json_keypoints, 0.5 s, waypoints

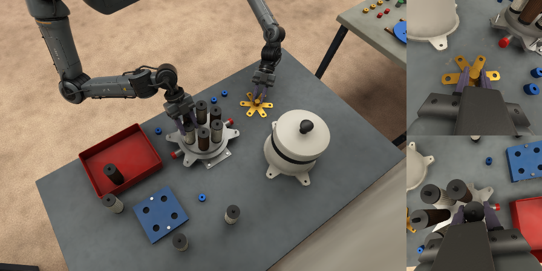R 499 -99 158, 55 -4 -84, -7 -100 0, 43. L 516 266 30, 44 -69 -57, -84 -54 0, 25. Base. Camera 913 -360 994, -38 30 -88, 63 78 -1
{"right": {"points": [433.1, -93.5, 258.4, 501.1, -67.3, 158.0, 496.5, -129.8, 158.2]}, "left": {"points": [462.8, 349.1, 99.3, 497.1, 254.3, 30.4, 534.7, 278.5, 30.5]}, "base": [0.0, 0.0, 0.000]}

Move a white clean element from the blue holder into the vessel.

{"right": {"points": [432.4, -93.7, 255.7, 500.8, -62.2, 155.4, 495.4, -134.7, 155.4]}, "left": {"points": [461.9, 348.3, 98.7, 506.4, 260.5, 29.4, 523.3, 271.3, 29.4]}, "base": [-0.1, -0.3, 0.000]}
